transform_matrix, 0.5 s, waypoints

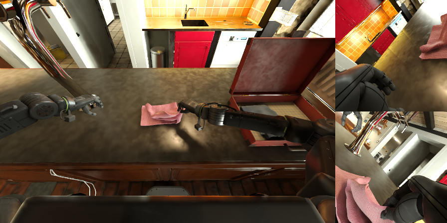R 497 -65 95, 34 34 -88, 61 62 48, 0, tips 14 32 106, 18 43 106, 4 42 106, -11 38 102, -23 40 92. L 468 342 133, 16 -7 -98, -90 41 -17, 32, tips 13 -17 105, 17 -62 105, 3 -62 105, -10 -62 102, -23 -64 92. Base. Head 0 52. Camera 128 1 556, 62 0 -79, 0 -100 0
right matrix: -0.713 0.615 0.336 0.497 0.701 0.624 0.345 -0.065 0.002 0.482 -0.876 0.095; gripper: 0.000; thumb: 0.014 0.032 0.106; index: 0.018 0.043 0.106; middle: 0.004 0.042 0.106; ring: -0.011 0.038 0.102; little: -0.023 0.040 0.092
left matrix: -0.412 -0.897 0.161 0.468 -0.911 0.407 -0.067 0.342 -0.006 -0.174 -0.985 0.133; gripper: 0.032; thumb: 0.013 -0.017 0.105; index: 0.017 -0.062 0.105; middle: 0.003 -0.062 0.105; ring: -0.010 -0.062 0.102; little: -0.023 -0.064 0.092
base: 0.000 0.000 0.000
head: 0.001 0.906

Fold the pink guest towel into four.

right matrix: -0.748 0.633 0.200 0.516 0.664 0.711 0.232 -0.028 0.005 0.306 -0.952 0.147; thumb: 0.020 0.078 0.073; index: 0.014 0.016 0.090; middle: 0.005 0.029 0.098
left matrix: -0.412 -0.897 0.161 0.468 -0.911 0.407 -0.067 0.342 -0.005 -0.174 -0.985 0.133; thumb: 0.013 -0.016 0.105; index: 0.018 -0.062 0.105; little: -0.024 -0.064 0.092
